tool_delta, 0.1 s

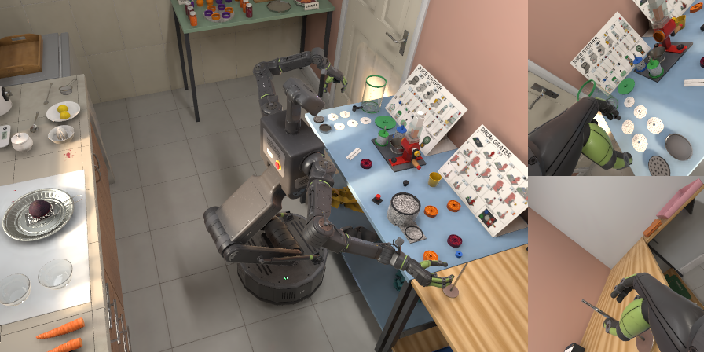R 667 1399 868, 100 0 10, 10 0 -100, 38, tips 15 20 124, 23 74 125, 7 73 125, -10 40 66, -21 39 60. L 371 1362 1930, 0 100 1, -100 0 -7, 71, tips 15 -4 125, 23 -90 125, 6 -90 125, -10 -40 66, -21 -39 60. Base. Camera 1569, 0 72 69, 100 0 0

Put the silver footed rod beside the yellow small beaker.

R500500510500500500501t500500500i500500500m500500500r500500500l500500500 L500500500500500500501t500501500i500499500m500500500r500500499l500500500 B500500500
